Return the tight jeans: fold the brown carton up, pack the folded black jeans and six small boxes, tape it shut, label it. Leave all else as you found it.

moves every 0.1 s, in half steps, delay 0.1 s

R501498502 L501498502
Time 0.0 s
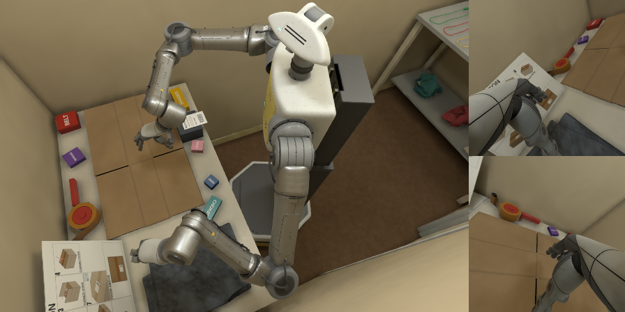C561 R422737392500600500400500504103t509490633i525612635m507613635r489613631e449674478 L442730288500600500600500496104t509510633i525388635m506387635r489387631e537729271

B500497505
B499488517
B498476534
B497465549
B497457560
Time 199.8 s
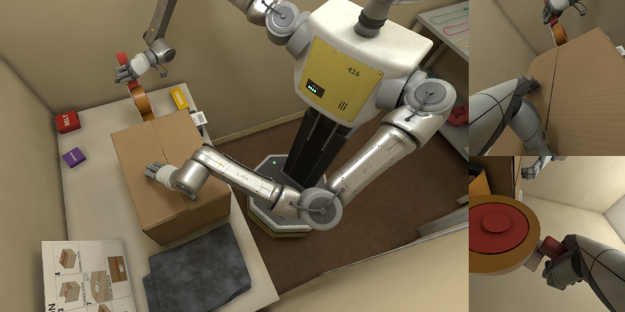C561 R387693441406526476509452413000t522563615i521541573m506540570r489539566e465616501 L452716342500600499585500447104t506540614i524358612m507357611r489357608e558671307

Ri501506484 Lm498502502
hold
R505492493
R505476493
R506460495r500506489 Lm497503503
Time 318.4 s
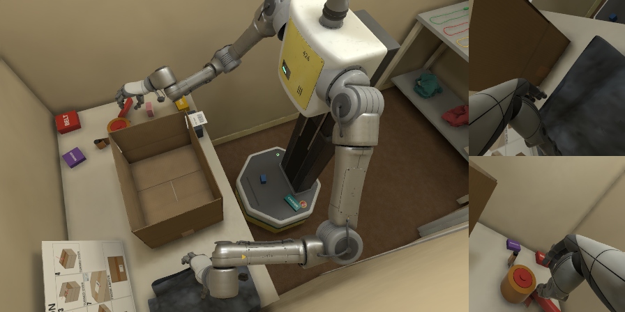C561 R387736445458591495410458488040t514522634i525578635m506579635r489580632e497721505 L472755271473590465545479413104t509510633i524387635m506378635r488379629e577698291

L509488470501500489500i502513504
L510492468502500490500i503511503
L510496468502500490500i503509503
L510500468502500490500i503504501
L509496470504500492500i501494498
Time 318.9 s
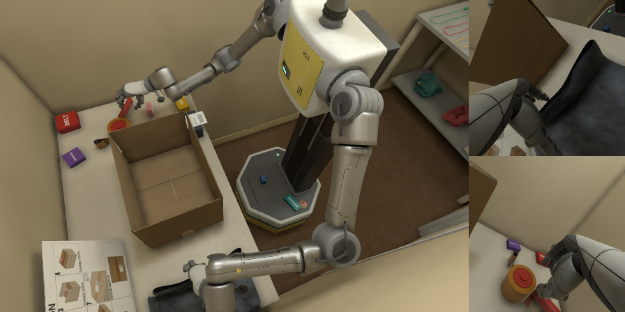C561 R386737445458591495410458488040t514522634i525578635m506579635r489580632e497721505 L474752264481593469542479412104t509510633i526397638m506378635r488379629e573693288

L510496474505500493500i498492498
L509496485i495491497
Li493492497
L501498502i493492497
Li497492497
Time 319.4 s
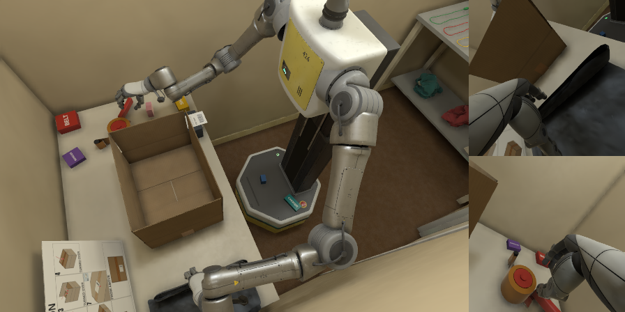C561 R387736445458591495410458488040t514522634i525578635m506579635r489580632e497721505 L476752259484595472541481411104t509510633i522387635m506378635r488379629e569690287

Li502494498
Li508502501
L501500502i510511504
L503506500
L504514499i504509503
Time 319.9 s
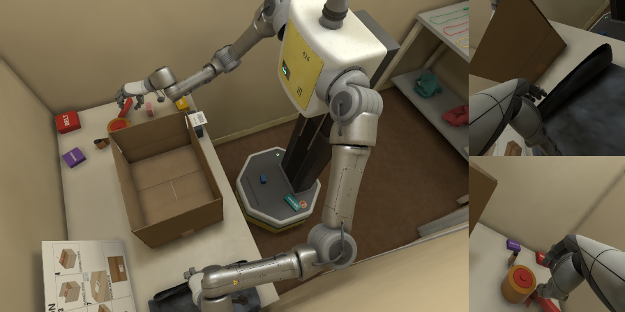C561 R386736445458591495410458488040t514522634i525578635m506579635r489580632e497721505 L476752259484595472542480411104t509510633i528385634m506378635r488379629e569690287

L504516499
L503512500
hold
hold
hold
L499506508501500494500t501495501i494502501m500512501r501511502
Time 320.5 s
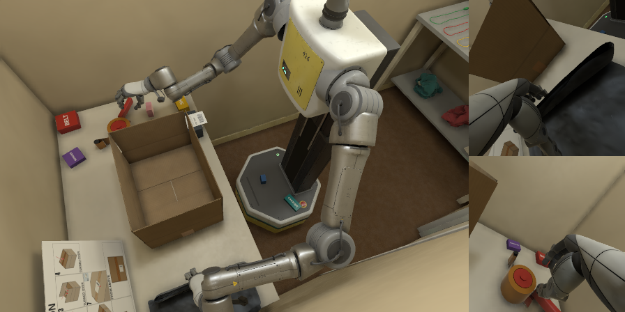C561 R387736445458591495410458488040t514522634i525578635m506579635r489580632e497721505 L476755259484595472542481411104t509510633i530388635m506378635r488379629e568691288

L497514513504500489500t501493501m500514501r501513502
L494516515504500486500m500511500
L494516515504500486500t501496500i499500500r500506501
L495516517504500486500t501496500m500498500r500506500
L495516517504500486500r500506500
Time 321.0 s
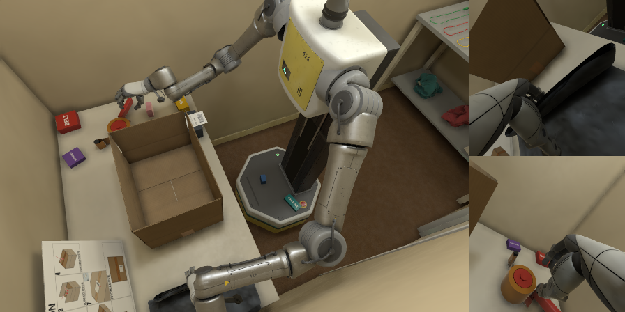C561 R386736445458591495410458488040t514522634i525578635m506579635r489580632e497721505 L475759262492597475540480410096t510502634i525389635m506391635r489392631e562691289

L495514517504500489500t501497500r500501500
L495516517506500488500t501497500r500498500
L496512514507500487500t501497500
L497504513507500489500t501497500r500499500
L499500508506500495500t501496500
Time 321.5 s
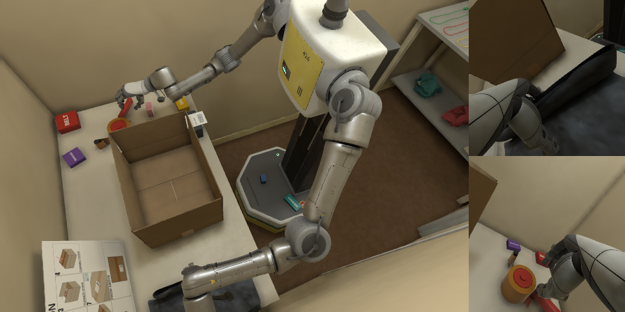C561 R387736445458591495410458488040t514522634i525578635m506579635r489580632e497721505 L474764266504598481537481409092t511497634i525387635m506389636r489394631e552691292

L501500507504500499500
L501500507504500502500t501496500
L501500507504500502500t501496500
L499500506504500502500t501496500
L499500506507500502500t501496500
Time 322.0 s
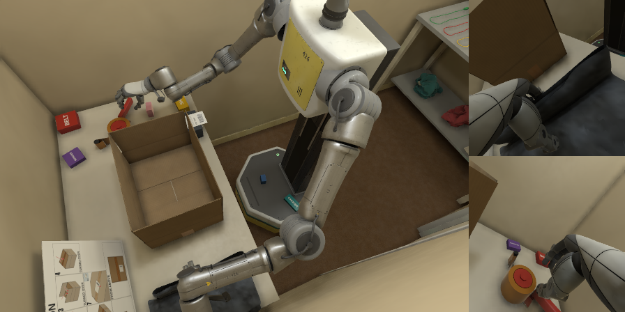C561 R387736445458591495410458488040t514522634i525578635m506579635r489580632e497721505 L473764268506599485537484408087t512491634i525387635m506389636r489394631e549690293

L501500507t501496500
L501498507504500502500t501496500
L501498507504500502500t501496500
L499498506505500503500
L499500506505500503500t501497500
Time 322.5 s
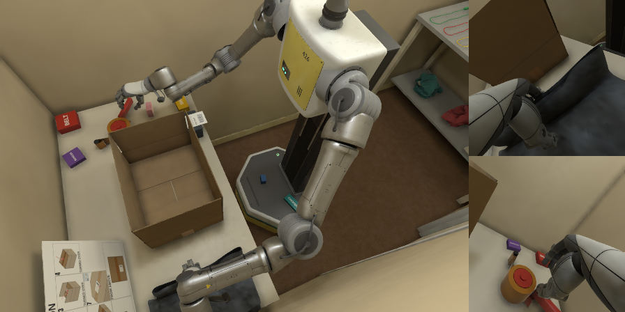C561 R387736445458591495410458488040t514522634i525578635m506579635r489580632e497721505 L473765269504599490537489408081t513486634i525387635m506389636r489394631e548691294

L501498507504500502500t500497500
L501498507504500502500
L501498507504500502500t500498500
L501500507507500502500t500498500
L499500508
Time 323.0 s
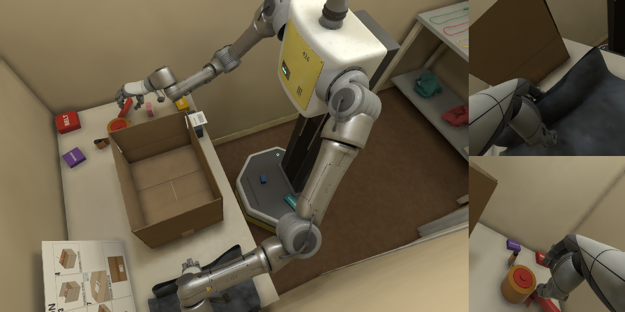C561 R387736445458591495410458488040t514522634i525578635m506579635r489580632e497721505 L472766270502600494537494407077t513482634i525388635m506389636r489394631e547691295

L499498508504500502500
L501498507504500502500t500499500
L501498507505500503500
hold
L501498504503500500500
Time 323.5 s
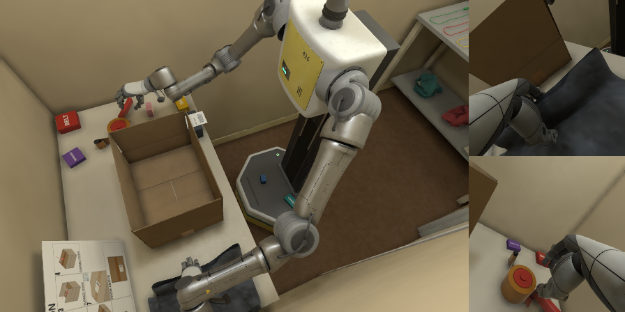C561 R387736445458591495410458488040t514522634i525578635m506579635r489580632e497721505 L472766272500600499537499407076t514480634i525388635m506389636r489394631e546691295

L503498503
hold
Lt500494499i500505502m500503500
Lt499503500i500501500m500501500r500502500
L503496503t500501500i500503500m500504500r500505500
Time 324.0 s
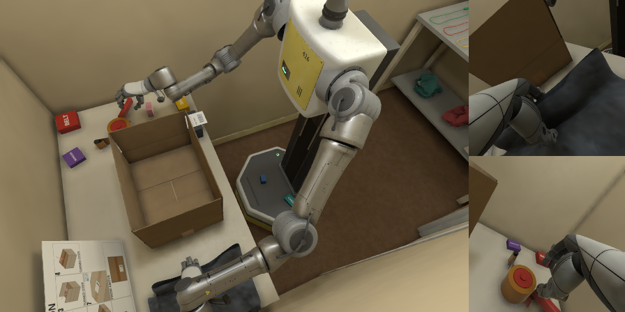C561 R386736445458591495410458488040t514522634i525578635m506579635r489580632e497721505 L471766272500600500537500407074t514479634i525389635m506389636r489394631e545690296

Lt500501501i500503500m500504500r500505500
Lt500499500i500505500m500504500r500506500
Li500504500m500504500r500506500
Li500503500m500505500r500506500
Li500504500r500505500
